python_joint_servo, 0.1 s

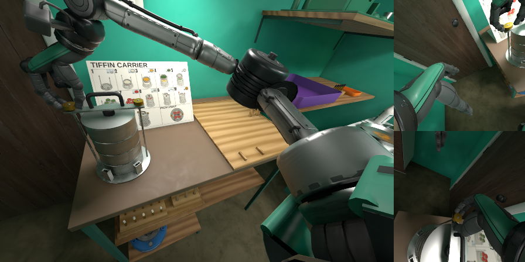R joints 113 28 -81 82 100 -68 -2, 575 12 248, -1 1 -100, 53 85 0, 24, tips 15 27 124, 24 66 125, 6 66 125, -10 40 66, -21 39 59. L joints 81 63 -32 125 73 -106 47, 459 244 282, 0 0 -100, -100 0 0, 96, tips 15 12 123, 21 -106 124, 4 -106 125, -13 -107 122, -28 -104 102. Torso joints 185. Base. Head -35 29. Camera 163 -52 441, 60 -50 -62, -56 -82 12
right.servo_j([1.967, 0.489, -1.420, 1.436, 1.744, -1.184, -0.030])
right.gripper.move(0.024)
right.move_thumb(0.015, 0.027, 0.124)
right.move_index(0.024, 0.066, 0.125)
right.move_middle(0.006, 0.066, 0.125)
right.move_ring(-0.010, 0.040, 0.066)
right.move_little(-0.021, 0.039, 0.059)
left.servo_j([1.416, 1.091, -0.552, 2.180, 1.275, -1.853, 0.826])
left.gripper.move(0.096)
left.move_thumb(0.015, 0.012, 0.123)
left.move_index(0.021, -0.106, 0.124)
left.move_middle(0.004, -0.106, 0.125)
left.move_ring(-0.013, -0.107, 0.122)
left.move_little(-0.028, -0.104, 0.102)
torso.move(0.185)
base.move(0.000, 0.000, 0.000)
head.move(-0.613, 0.513)

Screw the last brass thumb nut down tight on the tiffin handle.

right.servo_j([1.985, 0.497, -1.442, 1.469, 1.695, -1.174, 0.091])
right.gripper.move(0.019)
right.move_thumb(0.015, 0.031, 0.124)
right.move_index(0.024, 0.064, 0.125)
right.move_middle(0.006, 0.067, 0.125)
left.servo_j([1.417, 1.090, -0.552, 2.180, 1.275, -1.854, 0.827])
head.move(-0.611, 0.513)
